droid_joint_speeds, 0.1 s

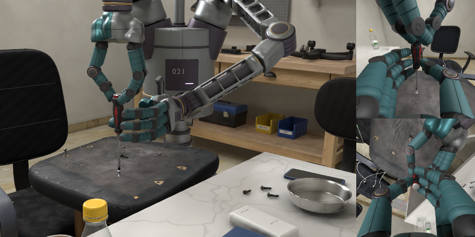R joints 15 54 20 74 -43 60 -57, 823 -246 222, 0 0 -100, 19 98 0, 19, tips 0 -24 231, 37 8 232, 0 23 235, -37 17 234. L joints 32 103 41 90 120 43 -137, 827 -237 129, 75 -66 -1, -66 -75 0, 18, tips 0 26 232, 37 -25 233, 0 -20 235, -37 -14 234. Torso joints 175. Camera 2074 -178 461, -97 8 -25, 8 100 1

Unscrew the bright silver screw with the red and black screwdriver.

[0.21, 0.08, 0.35, -0.03, -0.32, 0.16, -1.80, 0.98, 0.000, 0.000, 0.000, 0.000, 0.000, 0.000, 0.000, 0.000, 0.000, 0.000, 0.000, 0.000, 0.00, -0.01, 0.00, 0.01, 0.01, 0.00, -0.01, 0.98, 0.000, 0.000, 0.000, 0.000, 0.000, 0.000, 0.000, 0.000, 0.000, 0.000, 0.000, 0.000, -0.005]
